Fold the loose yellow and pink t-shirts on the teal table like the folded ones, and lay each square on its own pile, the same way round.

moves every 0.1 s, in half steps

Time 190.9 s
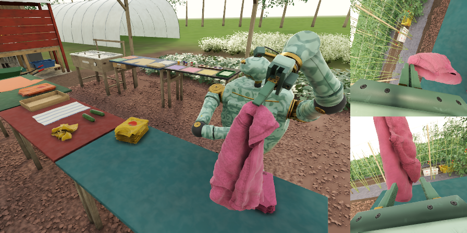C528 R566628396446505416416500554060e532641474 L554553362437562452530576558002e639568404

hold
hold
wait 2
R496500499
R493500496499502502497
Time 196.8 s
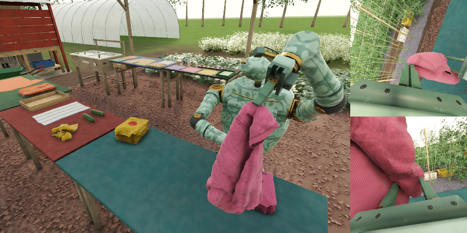C528 R542630369442500419419500558056e529626470 L554553362437562452530576558002e639568404

R501498496500500500492
R505498497
R504498499500500500492
R504500499
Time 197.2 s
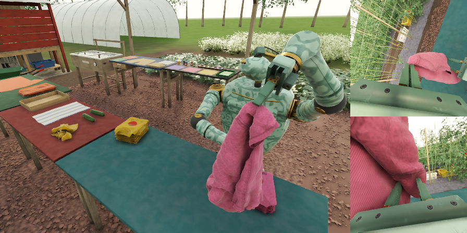C528 R543630369442500419419500558040e529625470 L554553362437562452530576558002e639568404

R504500499500500500492
R504498499
R505498497499500502492
R505498497
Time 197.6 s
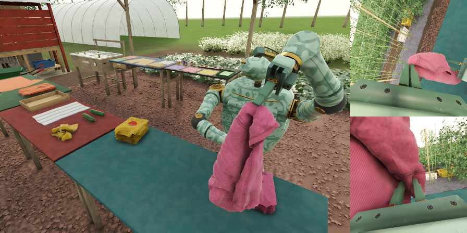C528 R544630368442500419419499558024e530625469 L554553362437562452530576558002e639568404

R504498499498500499493
R504498499
R504498499500500500493
R504498499
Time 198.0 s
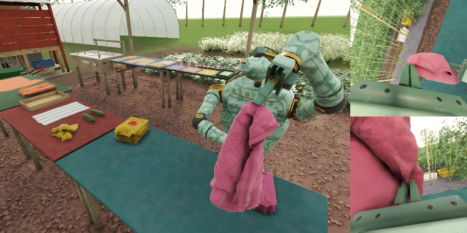C528 R545630368442500419419500558009e531626469 L554553362437562452530576558002e639568404

R504498499500500500495
R505500497
R505500497
hold
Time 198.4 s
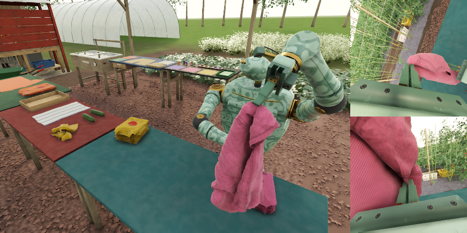C528 R546630367442500419419500558003e533626468 L554553362437562452530576558002e639568404

hold
R501498502
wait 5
R495498505504500501500 L502500501
R487496511507500504500e482488505 L502502501
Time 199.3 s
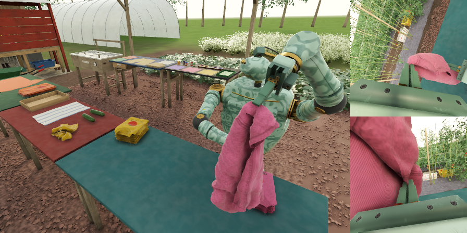C528 R545630367442501419419499558003e532626468 L554553362437562452530576558002e639568404

R478494519511498505500e470482512 L502504501
R471492523515498506500 L502504501502500499500
R466488526518498509500 L504506501
R463486529522496510500 L504508499
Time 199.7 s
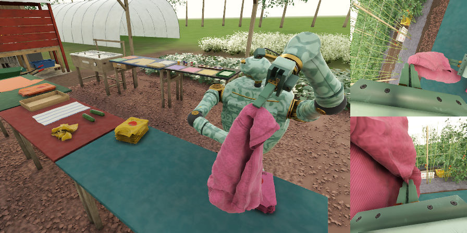C528 R539629372443506418418489556003e524622472 L554555362438562453530575559002e640569403

R461486531522494510500e453468529 L505508497501500498500
R461484529522494510500e455464529 L505508497
R461482529522494510500e461464529 L504508499502500499500
R464482527522494510500e462466531 L507508498
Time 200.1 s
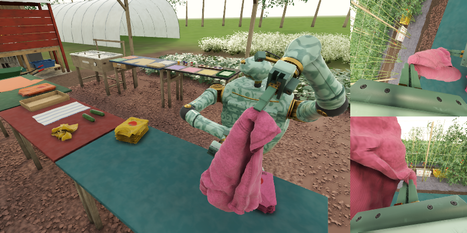C528 R531625378446516418417473549003e514615479 L555557361438564454531574560002e641570402

R464480527522494510500e466464532 L506508500
R464480527523494508500e468464533 L504510501501500498500
R464476527520492510500e470462535 L504508499502500499500
R464476527520490510500 L504508499
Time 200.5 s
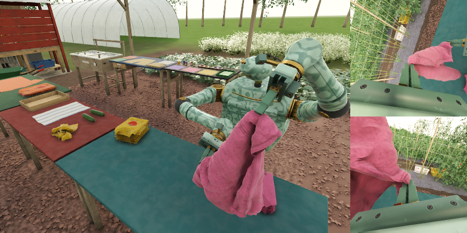C528 R523621384449525418417460539003e507607487 L556559360439565454532573561002e642571401

R464474525522490510500 L504506499
R466472526522490510500 L504508499501500498500
R467470524520490510500 L504508499
R469470523518490509500 L504508499502500499500
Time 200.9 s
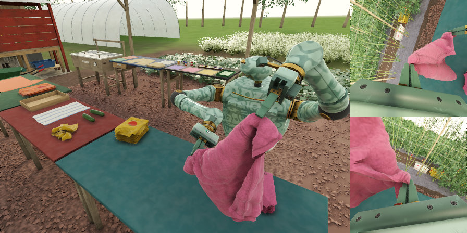C528 R515615389453534419418448526003e502599495 L557561360439566455532572561002e643572400

R471468521520490510500 L504508499
R473466522520488510500 L505510497502502499500
R474464520520488510500 L505510497
R472462519518488509500 L504508499501500498500
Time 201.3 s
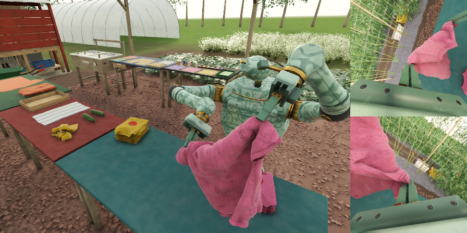C528 R509609394457543421421440510003e499593501 L558564359440567457533571563002e643573399

R474460518518486509500 L504506499
R476460518518486509500e498468524 L506508500502500499500
R479458517518486509500 L506508500
R481456516518486509500 L504508499
